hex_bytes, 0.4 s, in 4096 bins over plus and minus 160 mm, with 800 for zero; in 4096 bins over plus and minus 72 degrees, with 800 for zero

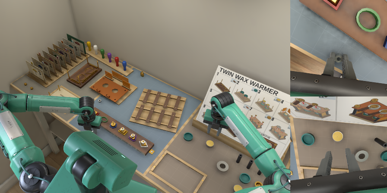R 306 1035 740, 0 100 0, 93 0 -36, 32. L -284 1154 827, 0 100 1, 97 0 -23, 17. Base. Camera 1166, -1 73 68, 100 1 0

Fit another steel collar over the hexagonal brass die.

7FF7F97FE800800800B638658A656F7FF7FD83EFF5800800800
